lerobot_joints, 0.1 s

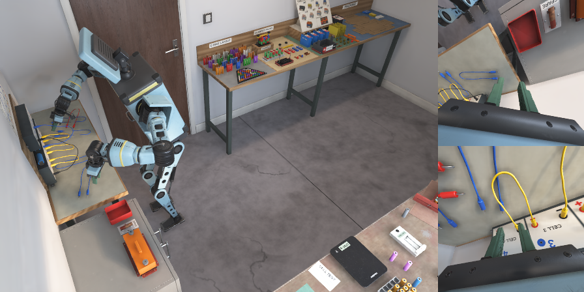R joints 90 66 -93 111 43 -60 72, 532 -375 91, 56 -12 -82, 22 98 0, 30. L joints 127 81 -105 120 95 -78 1, 417 376 233, 20 -16 -97, 61 79 0, 30. Torso joints 475. Base. Camera 435 1616 1432, -37 -63 -68, -85 52 -2
{"right_j1.pos": 90.0, "right_j2.pos": 66.0, "right_j3.pos": -92.8, "right_j4.pos": 110.6, "right_j5.pos": 42.5, "right_j6.pos": -60.4, "right_j7.pos": 72.4, "right_grip.pos": 27, "left_j1.pos": 126.9, "left_j2.pos": 81.1, "left_j3.pos": -104.5, "left_j4.pos": 119.5, "left_j5.pos": 95.2, "left_j6.pos": -77.8, "left_j7.pos": 0.6, "left_grip.pos": 27, "t1.pos": 475.2, "forward.pos": 0.0, "left.pos": 0.0, "turn_left.pos": 0.0}

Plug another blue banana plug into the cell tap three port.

{"right_j1.pos": 87.4, "right_j2.pos": 71.2, "right_j3.pos": -92.0, "right_j4.pos": 114.8, "right_j5.pos": 39.3, "right_j6.pos": -64.8, "right_j7.pos": 81.3, "right_grip.pos": 27, "left_j1.pos": 126.9, "left_j2.pos": 81.0, "left_j3.pos": -104.5, "left_j4.pos": 119.5, "left_j5.pos": 95.2, "left_j6.pos": -77.8, "left_j7.pos": 0.6, "left_grip.pos": 27, "t1.pos": 475.2, "forward.pos": 0.3, "left.pos": 0.0, "turn_left.pos": 0.0}
